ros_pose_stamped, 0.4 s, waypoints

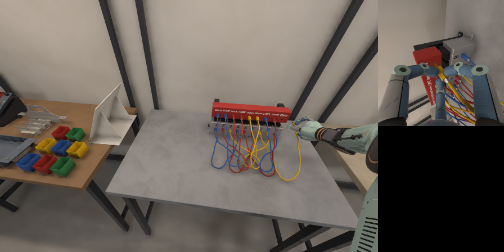R 729 -228 1041, 85 25 -45, -52 47 -71, 13, tips 0 -14 130, 14 7 131, -12 6 131. Base. Camera 54 222 1565, 75 11 -66, 14 -99 0
pose: {position: {x: 0.7295, y: -0.2277, z: 1.0406}, orientation: {x: -0.485, y: 0.701, z: -0.164, w: 0.496}}
gripper: {position: 0.0126}
thumb: {thumb_x: 0.0000, thumb_y: -0.0138, thumb_z: 0.1302}
index: {index_x: 0.0138, index_y: 0.0070, index_z: 0.1309}
middle: {middle_x: -0.0123, middle_y: 0.0058, middle_z: 0.1312}
base: {forward: 0.0000, left: 0.0000, turn_left: 0.000}

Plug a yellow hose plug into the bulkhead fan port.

pose: {position: {x: 0.7392, y: -0.1923, z: 1.0274}, orientation: {x: -0.500, y: 0.693, z: -0.145, w: 0.499}}
gripper: {position: 0.0000}
thumb: {thumb_x: 0.0000, thumb_y: -0.0126, thumb_z: 0.1301}
index: {index_x: -0.0023, index_y: 0.0041, index_z: 0.1199}
middle: {middle_x: 0.0056, middle_y: 0.0018, middle_z: 0.1163}
